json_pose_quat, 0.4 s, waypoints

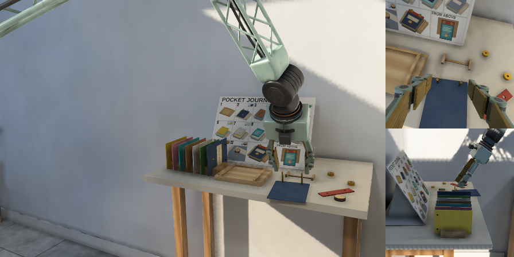R 929 -478 78, 57 6 -82, 11 -99 0, 86. Base. Camera -139 -732 423, 85 50 -19, 50 -87 -4
{"arm": {"position": [0.929, -0.478, 0.078], "rotation": [0.017, -0.953, -0.051, -0.299], "gripper": 0.086}, "base": [0.000, 0.000, 0.000]}

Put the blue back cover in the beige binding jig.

{"arm": {"position": [0.951, -0.476, 0.039], "rotation": [0.015, -0.952, -0.051, -0.302]}}
